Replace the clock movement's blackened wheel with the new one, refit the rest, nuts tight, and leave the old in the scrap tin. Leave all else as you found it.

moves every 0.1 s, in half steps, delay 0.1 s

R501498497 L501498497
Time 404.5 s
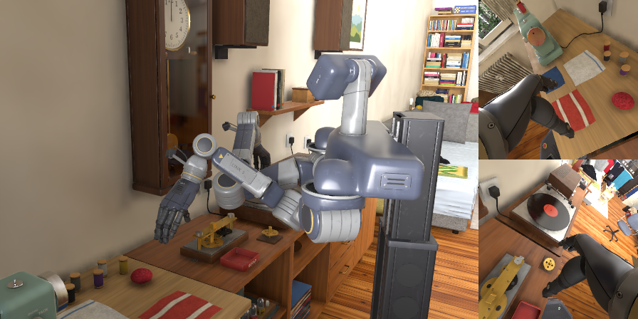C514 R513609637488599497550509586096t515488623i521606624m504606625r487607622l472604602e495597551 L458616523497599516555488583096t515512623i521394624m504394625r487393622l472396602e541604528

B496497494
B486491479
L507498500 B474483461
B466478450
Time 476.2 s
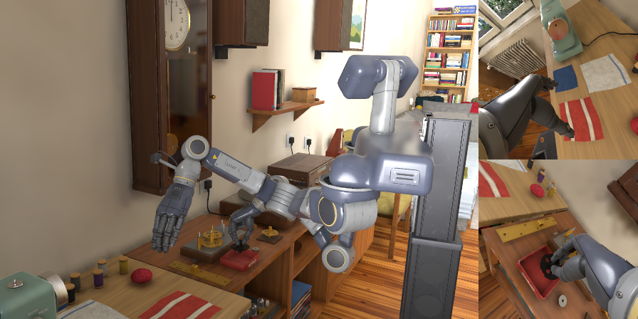C514 R504657594495600498400495507004t515535624i524554626m506556625r490543556l478542551e583655562 L456616509493599514532489594096t515512623i521394624m504394625r487393622l472396602e536601538

R504530492
R504524495
R502520496
R502516496t500507498i499496498
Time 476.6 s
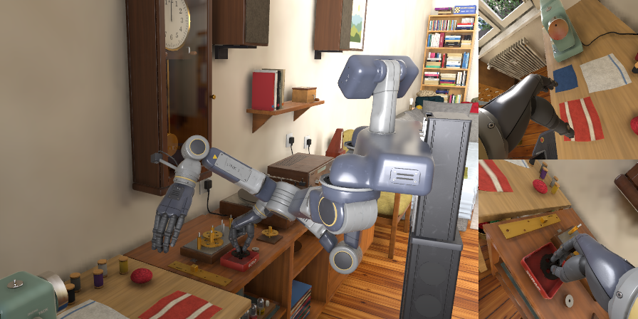C514 R505664593495600498400495507004t515535624i524554626m506556625r490543556l478542551e590656564 L456616509493599514532489594096t515512623i521394624m504394625r487393622l472396602e536601538

R501508497t500502500i500499500m500499500
R502502499t500499500i500501500m500501500
Rt500498500i500502500m500502500
Rt500497500i499503500m500504500
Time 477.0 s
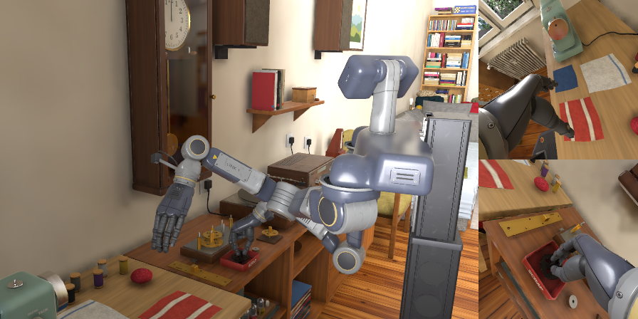C514 R504666593495600498400495507006t515534625i524555626m506556626r490543556l478542551e592656564 L456616509493599514532489594096t515512623i521394624m504394625r487393622l472396602e536601538

Rt500496500i500504500m500505500
Rt500491500i500513500m500511500r500499502l500498504
Rt500494500i500511500m500508500r500498506l500499503
Ri500508500r500500505l501498506
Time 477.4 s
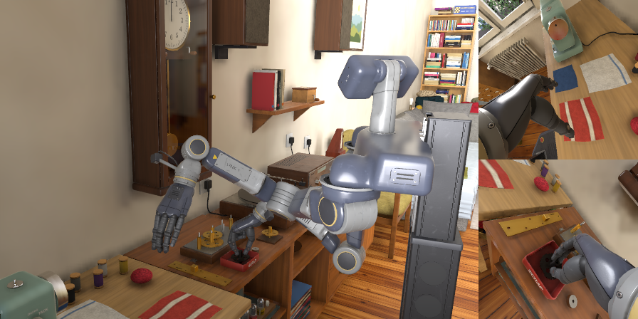C514 R505666593495600498400495507016t515530625i524560626m506562625r490542557l478541552e592656564 L456616509493599514532489594096t515512623i521394624m504394625r487393622l472396602e536601538

Rr500499503l500500503
Ri500500499r500500502l500500503
Rr500500502l500500502
Rr500500502
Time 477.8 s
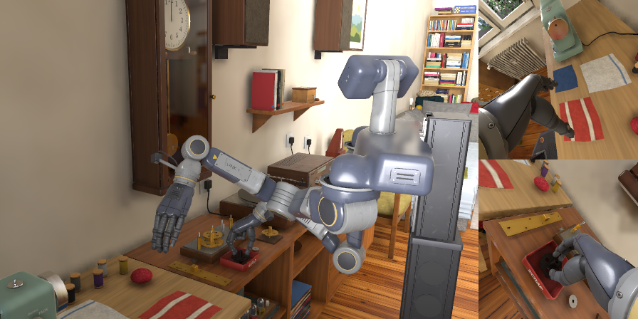C514 R505666593495600498400495507027t515526624i524568625m506568626r490541563l478540558e592656564 L456616509493599514532489594096t515512623i521394624m504394625r487393622l472396602e536601538

Rr500500502
Rr500500502l500500501
Rr500500502
hold
R502496499r500499501l501499501
R502478499
R502456499501502502500
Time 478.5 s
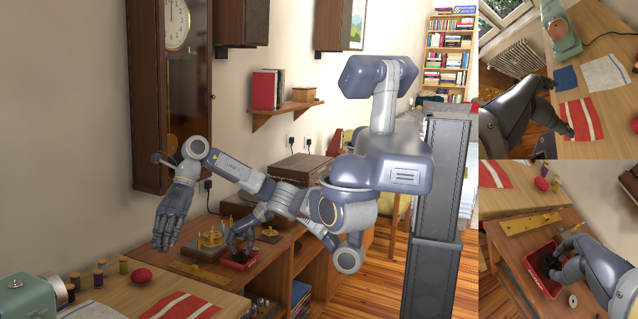C514 R505666593495600498400495507027t515526625i524568625m506568626r490540566l479539559e590656564 L456616509493599514532489594096t515512623i521394624m504394625r487393622l472396602e536601538

R507436507505508504500
R518424519507514507500
R531430539508516509500e467492491
R543444560508516509500
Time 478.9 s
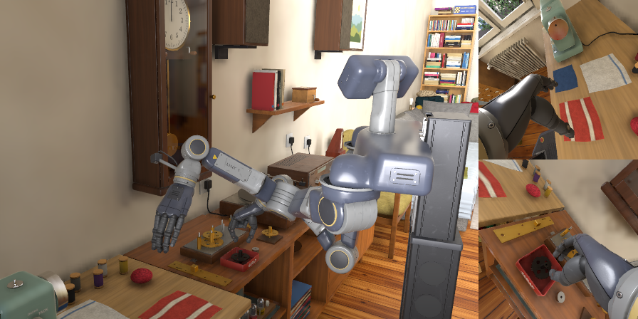C514 R506653595492600502401492513027t515526625i524568625m506568626r490540566l479539560e585655563 L456616509493599514532489594096t515512623i521394624m504394625r487393622l472396602e536601538

R549464573508514509500
R553482580509512506500
R554494582508512504500
R554498582506512506500
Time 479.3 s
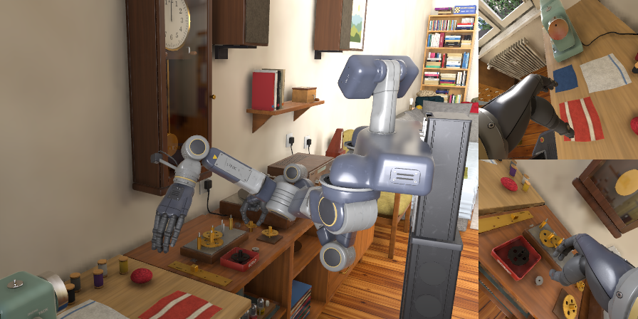C514 R516645611486599510404485523027t515526624i524568625m506568626r490540566l479539560e582654564 L456616509493599514532489594096t515512623i521394624m504394625r487393622l472396602e536601538

R556502580507512507500
R555506579507510507500
R551516577506512506500
R548526572507514507500
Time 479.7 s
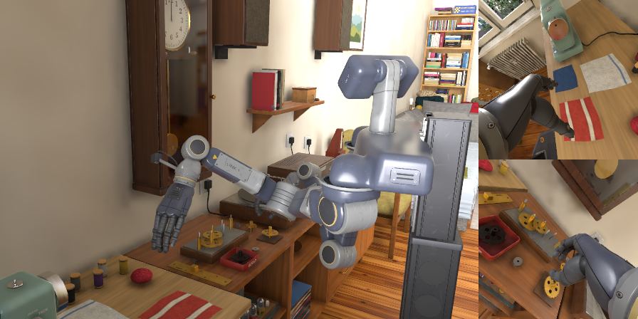C514 R529645629483597516407479530027t515526625i524568625m506568626r490540566l479539560e583655567 L456616509493599514532489594096t515512623i521394624m504394625r487393622l472396602e536601538

R535536549509514506500
R519538526509512506500
R508522509
R504506499501502502500
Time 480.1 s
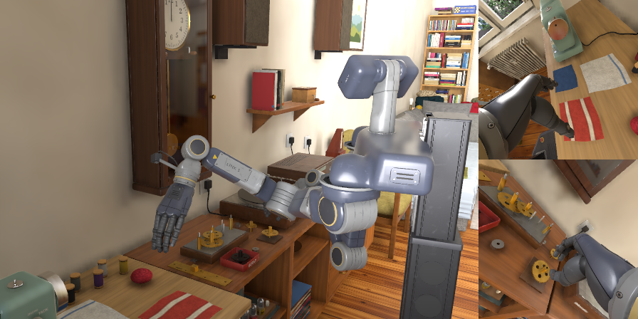C514 R536653641480595523412472538027t515526625i524568625m506568626r490540566l479539560e594656566 L456616510493599514532489594096t515512623i521394624m504394625r487393622l472396602e536601538

hold
hold
hold
R501498497
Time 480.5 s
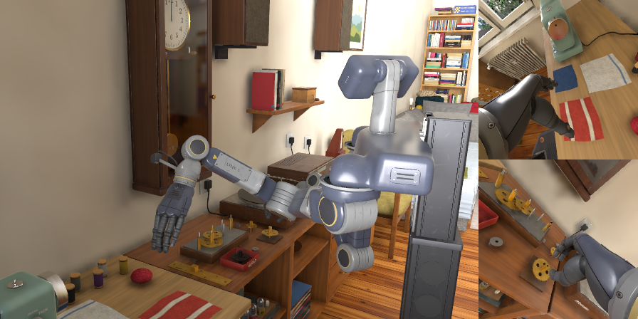C514 R536654642480595523412472539027t515526625i524568625m506568626r490540566l479539560e596656565 L456616510493599514532489594096t515512623i521394624m504394625r487393622l472396602e536601538

hold
R499498496
hold
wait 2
R494514509488500489500
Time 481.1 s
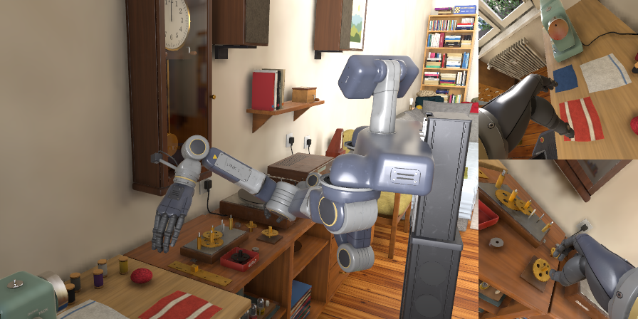C514 R536654641480595523412472539027t515526625i524568625m506568626r490540566l479539560e597656565 L456616510493599514532489594096t515512623i521394624m504394625r487393622l472396602e536601538

R487528516474500476500e360482521
R482534517469500472500e365470532
R486534514471500474500e405470534
R492530510483500485500e458484521
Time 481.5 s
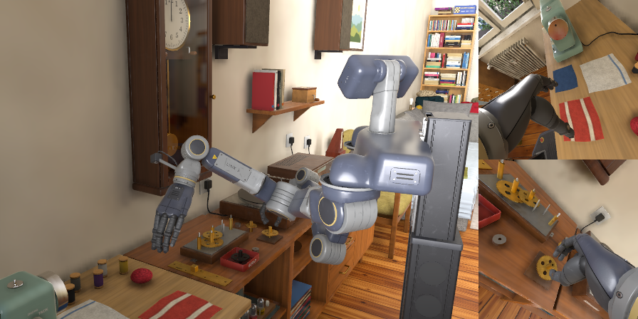C514 R534660644495600505409494542027t515526625i524568625m506568626r490540566l479539560e575653570 L456616510493599514531489594096t515512623i521394624m504394625r487393622l472396602e536601538

R499526503t500505500i500497500m500495500e498500501
R502516499i500496500
R501504497t500505500m500494500
Rt500505500i500496500m500494500
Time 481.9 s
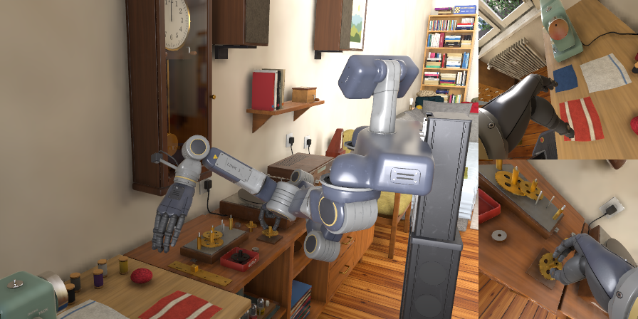C514 R533665645499600500409500542019t515530625i524565625m506563626r490540566l479539560e571651572 L456616510493599514532489594096t515512623i521394624m504394625r487393622l472396602e536601538

Rt500505500i500496500m500494500
Rt500505500i500496501m500494500
Rt500505500i500496501m500494500
Rt500500499i500495500m500494500
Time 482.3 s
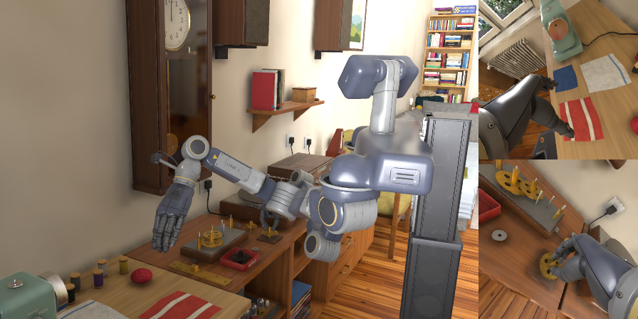C514 R533665645499600500409500542009t515534625i524560626m506556626r490540566l479539560e571651572 L456616510493599514532489594096t515512623i521394624m504394625r487393622l472396602e536601538

Ri500493499m500499499
Rt500499499i500493499
Rt500502500i500498500m500498499
Rt501508499i499499499m500495499r500500499l500500499
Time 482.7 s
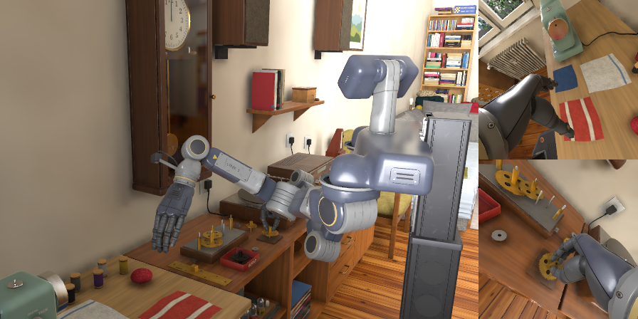C514 R533665645499600500409500542008t514532624i524555626m506555625r490540566l479539560e571651572 L456616510493599514532489594096t515512623i521394624m504394625r487393622l472396602e536601538

Rr500500497l500500497
Rt501507498m500497499
Ri499497499r500500497
Rt501507498i499496499m499496498r500500497l501501498
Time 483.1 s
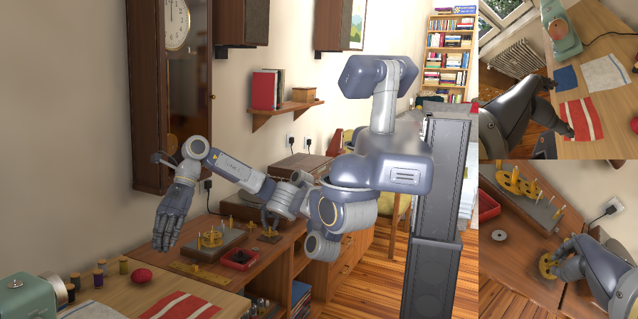C514 R533665645499600500409499542006t515534625i524557626m507553626r490540563l479539557e571651572 L456616510493599514532489594096t515512623i521394624m504394625r487393622l472396602e536601538

Rl501501498
R501494497r500501497l500501498
R501480497l500501498
R501462497m500498499
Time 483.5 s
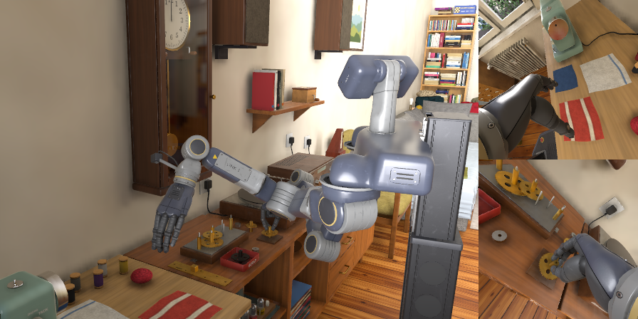C514 R533664645499600500409500542004t515535624i524557626m506551625r490541560l479540554e570651572 L456616510493599514532489594096t515512623i521394624m504394625r487393622l472396602e536601538

R501448497i499495498r500501498
R498438497l500500499
R482428491t500508498l500501499
R463424484501500502500i499494498m500498499r499501498l500501498
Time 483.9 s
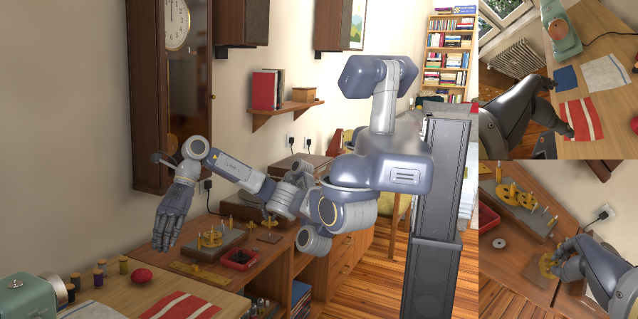C514 R531651644499600500409499542004t515535624i524557626m506551625r490542558l479541553e562647577 L456616510493599514532489594096t515512623i521394624m504394625r487393622l472396602e536601538

R440436478t501509497m500497499
R423454472499500503500
R413472467499500503500e467480479
R410486466e474484472
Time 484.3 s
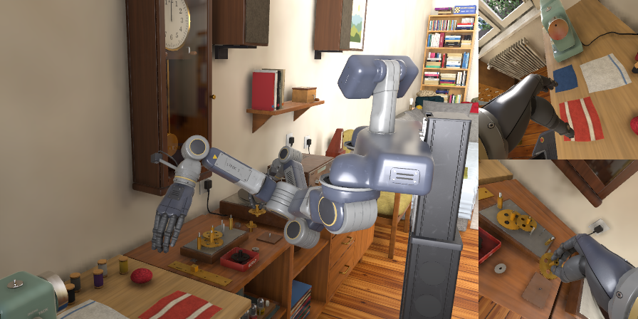C514 R515641639498600500409498542003t515535624i524557626m506551625r490542557l478542552e553641576 L456616510493599514532489594096t515512623i521394624m504394625r487393622l472396602e536601538

R407496466502500503500e482488473
R410500466e484490477
R417504469499500503500i498493498r500501499l500500499e487490480
R429508473499500503500e490490485
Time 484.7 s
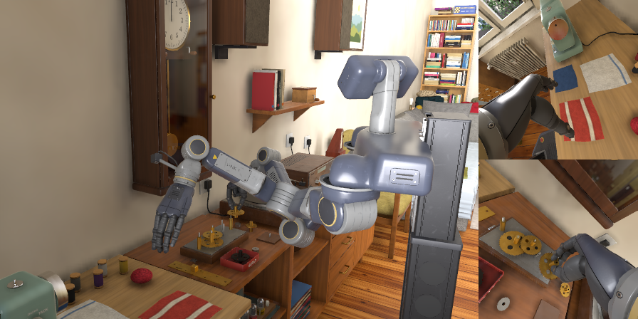C514 R497641633497600501409497542003t515536624i524557626m506551625r490542557l478542552e550639572 L456616509493599514532489594096t515512623i521394624m504394625r487393622l472396602e536601538

R457516483e501500487
R482520491502500503500e509508492
R496514498
hold
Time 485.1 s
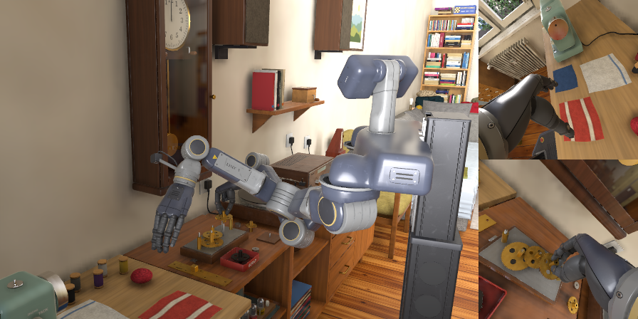C514 R488645630495600501409495542003t515535624i524557626m506550625r490543556l478542551e550639569 L456616509493599514532489594096t515512623i521394624m504394625r487393622l472396602e536601538

hold
hold
R502498499
R503500501
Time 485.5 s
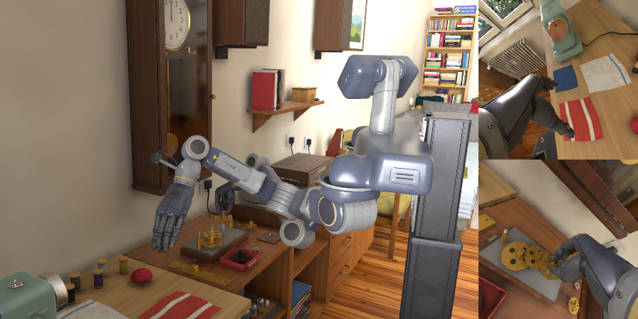C514 R488645630495600501409495542003t515535624i524557626m506550625r490543556l478542551e550639569 L456616509493599514532489594096t515512623i521394624m504394625r487393622l472396602e536601538

R503502501
R502504499
R502506499
R502504499
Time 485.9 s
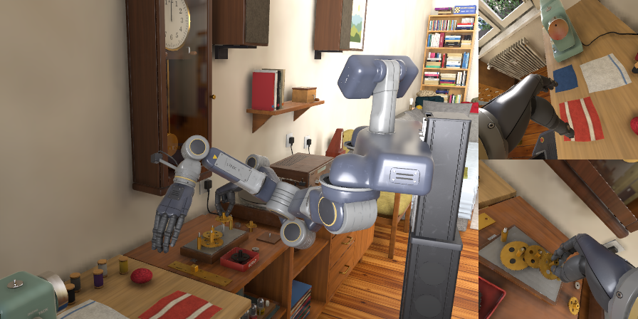C514 R488646631495600501409495542003t515535624i524557626m506550625r490543556l478542551e551639569 L456616509493599514532489594096t515512623i521394624m504394625r487393622l472396602e536601538

R502502499
Rt500508498i498492497
hold
hold
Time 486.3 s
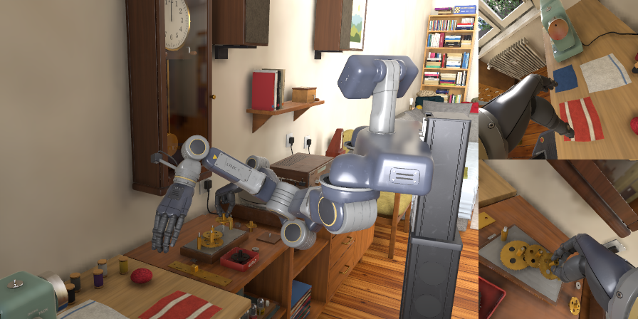C514 R488647631495600501409495542003t515535624i524557626m506550625r490543556l478542551e551640569 L456616509493599514532489594096t515512623i521394624m504394625r487393622l472396602e536601538

R502508499
R502520499
R502528496
R501528497
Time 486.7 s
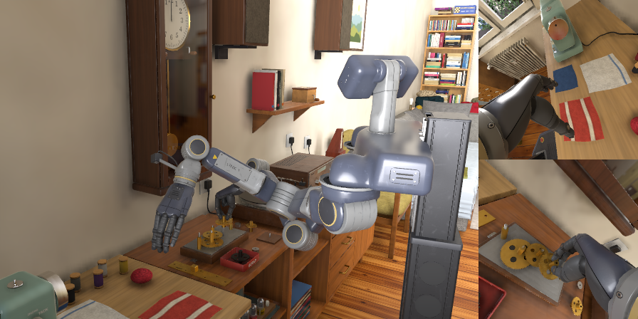C514 R488650631495600501409495542003t514535624i523556626m506550625r490543556l478542551e552641569 L456616509493599514532489594096t515512623i521394624m504394625r487393622l472396602e536601538

R502530499
R502528499
R502524499
R502516499t501506498i499495498m500499499
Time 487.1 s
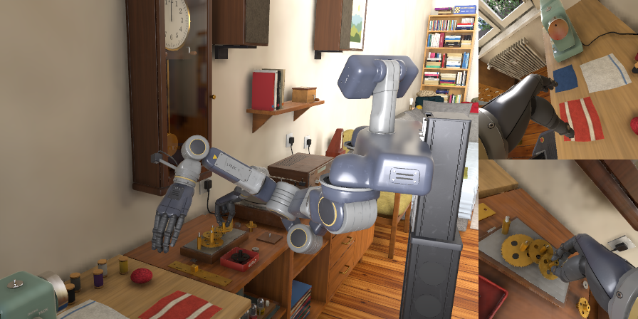C514 R488657631495600501409495542003t514535624i523556626m506550625r490543556l478542551e556643568 L456616509493599514532489594096t515512623i521394624m504394625r487393622l472396602e536601538

Rt500502500i500498500m500499500
Rt500499500i500501500m500501500
R502498499t500498500i500502500m500502500
Rt500497500i499503500m500504500
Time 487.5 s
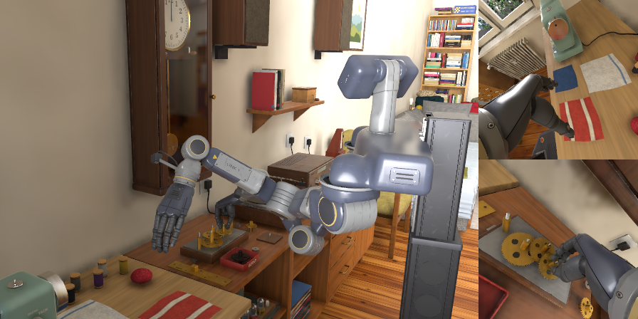C514 R488659631495600501409495542006t514533625i524558626m506551625r490543556l478542551e557644568 L456616509493599514532489594096t515512623i521394624m504394625r487393622l472396602e536601538

Rt500496500i500504500m500505500
Rt501491500i500510500m500516500r500498503l501499504
Rt501494499i500508499m500514500r500497504l500499503
Rt501496500r500499505l501498506
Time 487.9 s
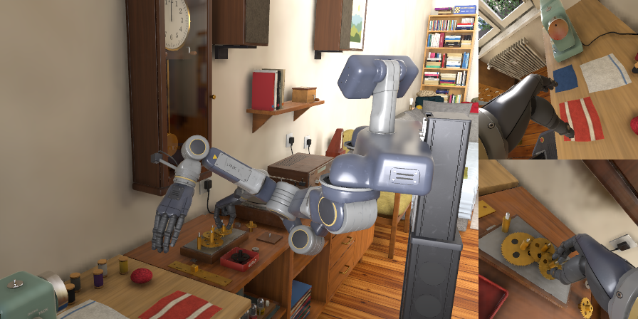C514 R488659631495600501409495542020t514528625i523565626m506561625r490542558l478541552e557644568 L456616509493599514532489594096t515512623i521394624m504394625r487393622l472396602e536601538

Ri500502500r500499503l500499503
Rl500500503
Rr500500502l500500502
Rr500500502
Rr500500502l501500502
Rr500500502
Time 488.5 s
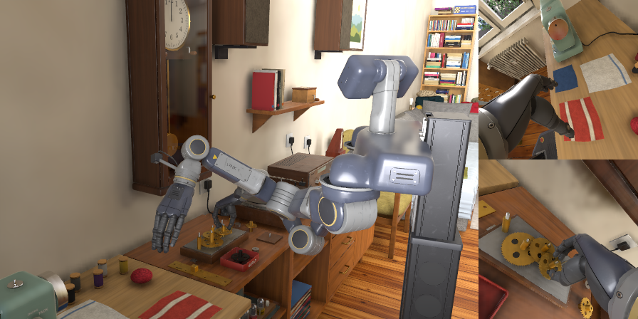C514 R488659631495600501409495542028t515525625i523568626m506568625r490540563l478540558e557644568 L456616509493599514532489594096t515512623i521394624m504394625r487393622l472396602e536601538

R501494497r500500502l501500501
R501476497r500500502
R506456501501500502500l500499501
R523444516507500507500
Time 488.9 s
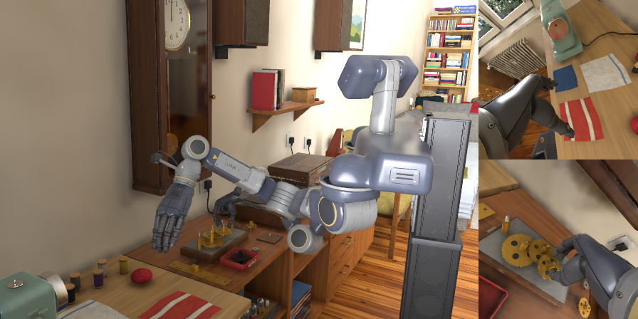C514 R488655631495600501409495542028t515525625i523568626m506568625r490540565l479540559e556644568 L456616509493599514532489594096t515512623i521394624m504394625r487393622l472396602e536601538

R541442533514500510500
R558458548514500510500e504502514
R570478562513500508500e508506519
R574494568510500508500
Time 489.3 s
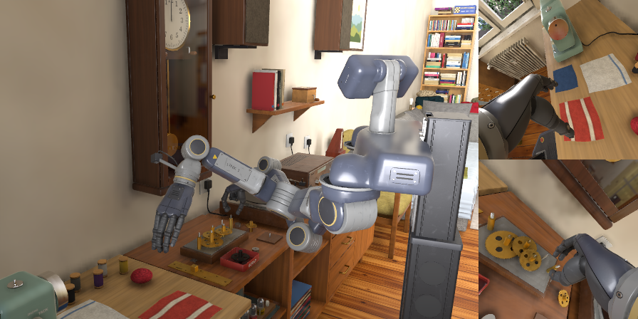C514 R498645640488599510410485541028t515525625i523568626m506568625r490540566l478539560e556643571 L456616509493599514532489594096t515512623i521394624m504394625r487393622l472396602e536601538

R574504568510500508500
R571520563513500508500
R564534556514502510500
R543542536514502510500
